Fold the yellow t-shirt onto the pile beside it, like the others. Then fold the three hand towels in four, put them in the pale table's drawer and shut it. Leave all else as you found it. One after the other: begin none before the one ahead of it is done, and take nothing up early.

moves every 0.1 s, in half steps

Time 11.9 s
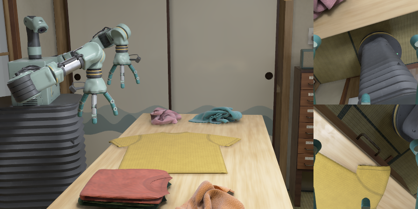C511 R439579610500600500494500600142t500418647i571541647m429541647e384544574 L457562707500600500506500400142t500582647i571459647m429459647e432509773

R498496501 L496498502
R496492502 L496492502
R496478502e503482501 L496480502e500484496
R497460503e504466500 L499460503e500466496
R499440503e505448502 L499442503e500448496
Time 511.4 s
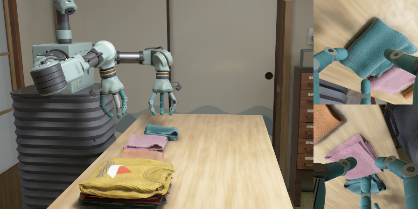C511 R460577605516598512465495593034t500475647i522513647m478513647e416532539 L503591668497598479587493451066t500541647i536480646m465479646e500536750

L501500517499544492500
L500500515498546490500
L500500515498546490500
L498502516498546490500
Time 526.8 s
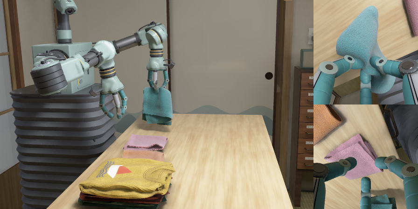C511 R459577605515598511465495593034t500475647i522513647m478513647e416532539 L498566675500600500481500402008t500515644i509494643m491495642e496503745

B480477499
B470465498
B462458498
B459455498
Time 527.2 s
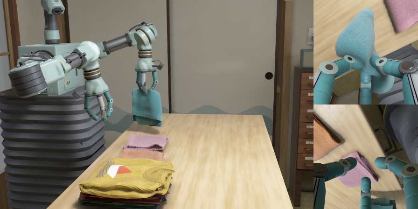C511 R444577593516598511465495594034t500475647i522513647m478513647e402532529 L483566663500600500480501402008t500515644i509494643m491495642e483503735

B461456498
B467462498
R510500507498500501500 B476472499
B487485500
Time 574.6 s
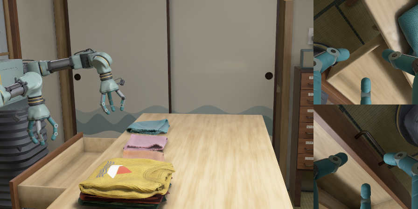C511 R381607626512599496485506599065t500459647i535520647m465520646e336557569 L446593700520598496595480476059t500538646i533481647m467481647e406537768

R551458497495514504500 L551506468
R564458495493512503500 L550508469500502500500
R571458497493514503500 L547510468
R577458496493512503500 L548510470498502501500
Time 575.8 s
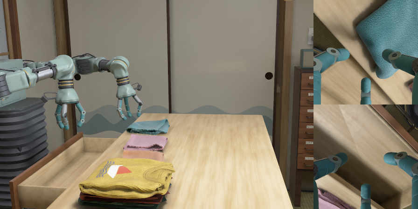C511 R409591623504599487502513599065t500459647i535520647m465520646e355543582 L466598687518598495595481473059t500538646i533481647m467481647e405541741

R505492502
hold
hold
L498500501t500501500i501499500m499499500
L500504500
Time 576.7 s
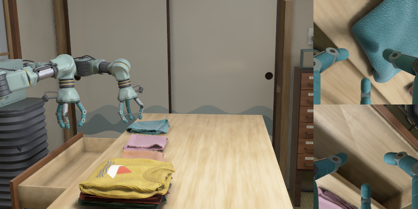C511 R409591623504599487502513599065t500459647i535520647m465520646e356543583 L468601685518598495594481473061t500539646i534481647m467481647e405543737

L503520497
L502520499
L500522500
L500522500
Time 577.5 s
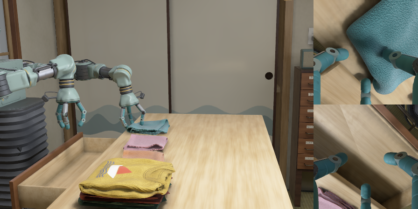C511 R409591623504599487502513599065t500459647i535520647m465520646e356543583 L469608684519598495594481473061t500539646i534481647m467481647e404548733

hold
Lt500501500
hold
L493498503
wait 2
Lt500500501
hold
L495498504
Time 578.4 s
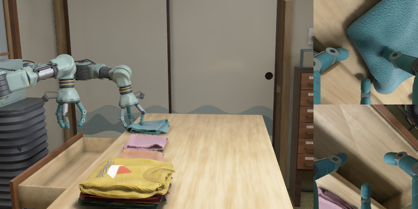C511 R409591623504599487502513599065t500459647i535520647m465520646e356543583 L469608684519598495594481474062t500539647i534481647m467481647e404548734

hold
hold
L495504504
L495510504
L497512503t500500499
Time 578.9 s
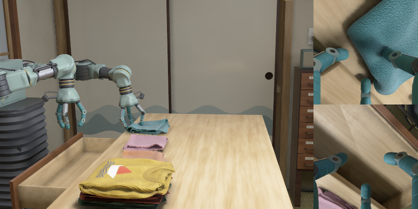C511 R409591623504599487502513599065t500459647i535520647m465520646e356543583 L469609684519598495594481473062t500539647i534481647m467481647e404548734

hold
L496504502
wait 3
L495502504
L495504504t500499501i498501500m501501500
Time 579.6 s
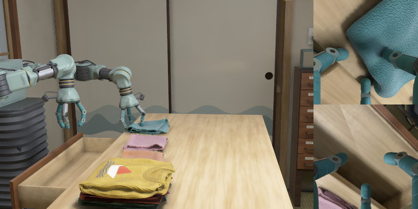C511 R409591623504599487502513599065t500459647i535520647m465520646e356543583 L469610684519598495594480473061t500539646i534481647m467481647e404549734

L497504503t500498500i495503499m505503499
L497502503500500500500t500492499i489507497m511506497
L499502503499500498500t500485496i481511493m519511493
Lt500484495i482510493m518510493
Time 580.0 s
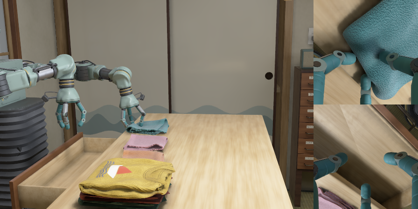C511 R409591623504599487502513599065t500459647i535520647m465520646e356543583 L470610684520598494594479473033t500530644i519489642m481489642e404549734

L497502503498500496500t500502501i503498502m496498502
L496502502t500506503i508495505m492495505
L498502501498500496500t500502503i504498504m496498504
L501502502498500496500t500495500i493504499m507504499
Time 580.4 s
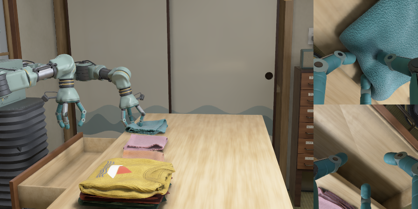C511 R409591623504599487502513599065t500459647i535520647m465520646e356543583 L470610684522597493594477474037t500529645i522487646m478487645e405549736

L501504502500500496500t500489497i485509494m515509494
L501502502499500494500t500486496i483510492m517510492
Lt500489497i489507495m511507495
L497502503498500495500i495503499m505503499
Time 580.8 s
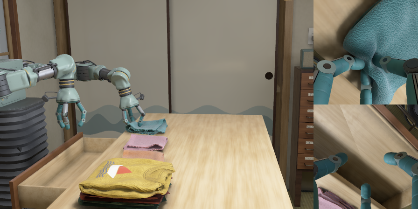C511 R409591623504599487502513599065t500459647i535520647m465520646e356543583 L471610684526596493593474474012t500521644i510495641m490495641e405550737

L497502503498500495500t500495499i498501500m502501500
L499504503497500493500i497501499m503501500
Li497502499
L501502502498500496500t500494498i495503498m505503498
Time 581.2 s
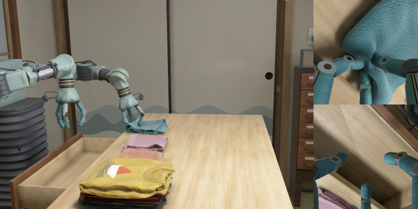C511 R409591623504599487502513599065t500459647i535520647m465520646e356543583 L471610684529595492592470474012t500520644i510494642m490494642e406550740

L503502501t500490496i490506495m510506495
Lt500487495i487508492m513508493
L503502501t500483492i482510487m518511488
Lt500483492i481511487m519511488
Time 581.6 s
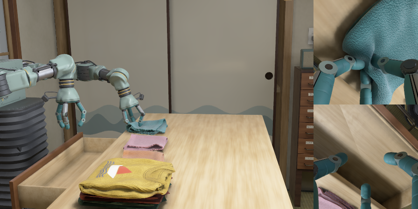C511 R409591623504599487502513599065t500459647i535520647m465520646e356543583 L472610683530595491591469474009t500517644i509495642m491495642e406550740

L501502502t500483491i481511486m519511487
Lt500483491i480511486
Lt500482491m520511486
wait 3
Lm520512486
hold
hold
L495492502
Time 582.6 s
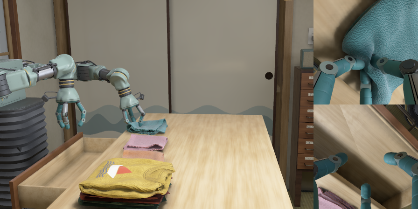C511 R409591623504599487502513599065t500459647i535520647m465520646e356543583 L472610683530595491591469474008t500516644i508495643m491495642e406550739

L491486504
L483472506501500502500
L478458505502500504500
L476438504502498504500i480512485
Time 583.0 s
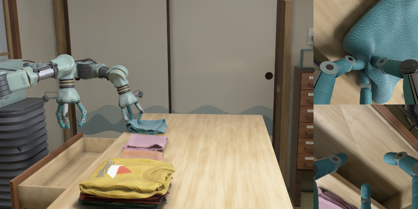C511 R409591623504599487502513599065t500459647i535520647m465520646e356543583 L470605684529595492592470474008t500516644i508495643m491495642e406548741

L477426502502498505500
L482418499504498505500
L485416496504498505500
L486416493504498505500
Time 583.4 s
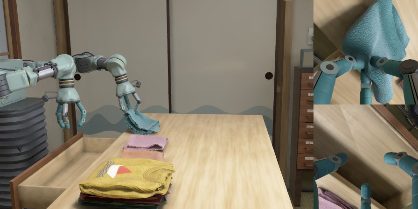C511 R409591623504599487502513599065t500459647i535520647m465520646e356543583 L468593683526596494593473475008t500516644i508495643m491495642e405539740

L483414492502496505500
L481410491502496505500
L477408488501496506500
L474414486501496506500
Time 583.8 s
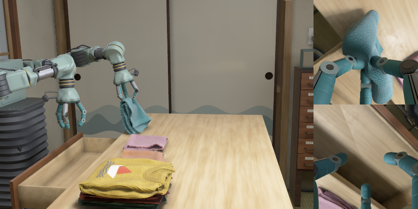C511 R409591623504599487502513599065t500459647i535520647m465520646e356543583 L465578681523597496594477476008t500516644i508496643m491495642e402530734

L468424482499496507500
L461446478500494509500
L454466475500494509500
L443484466502496510500t500482491
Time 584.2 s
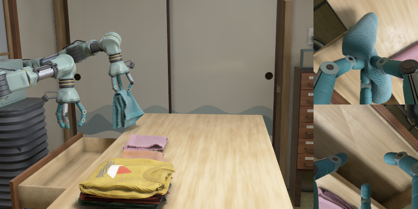C511 R409591623504599487502513599065t500459647i535520647m465520646e356543583 L460570677519598496596481479008t500516644i508495643m491495642e399524728

L435490459502496510500i479512485
L435494457502496510500m521512485
L439494462500496509500t500482490i479512484
L452494471
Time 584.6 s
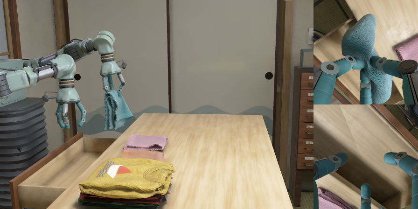C511 R409591622504599487502513599065t500459647i535520647m465520646e356543583 L449569670513599498597486481007t500516644i508495643m492495643e397523725

L463496482500498504500
L478496490
hold
hold
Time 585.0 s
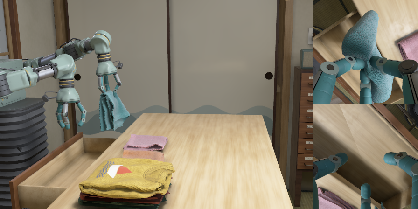C511 R409591623504599487502513599065t500459647i535520647m465520646e356543583 L446569667512599498598488482007t500516644i508495643m492495643e396522724

hold
hold
hold
hold
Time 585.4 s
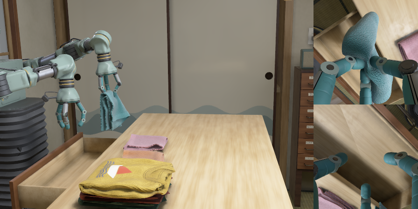C511 R409591623504599487502513599065t500459647i535520647m465520646e356543583 L446569667512599498598488482007t500516644i508495643m492495643e396522724

hold
hold
hold
hold
